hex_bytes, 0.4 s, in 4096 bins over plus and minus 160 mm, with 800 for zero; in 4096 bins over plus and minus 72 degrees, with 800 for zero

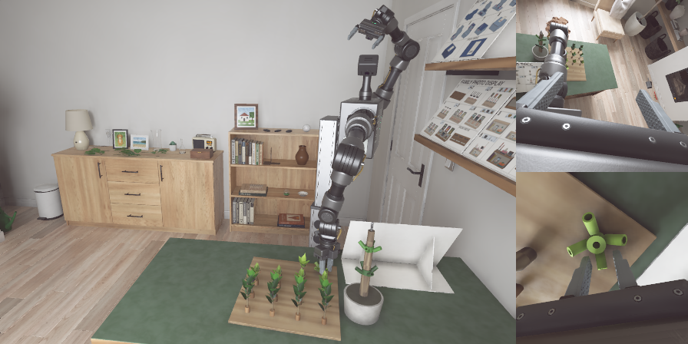R 298 799 1190, 1 100 0, 83 0 55, 33. L 467 -145 1555, -60 59 -54, -79 -35 50, 110. Base. Camera 1627, 0 29 96, 100 -1 0

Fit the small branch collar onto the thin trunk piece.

800800800800800800FFF800800800800800800000800800800
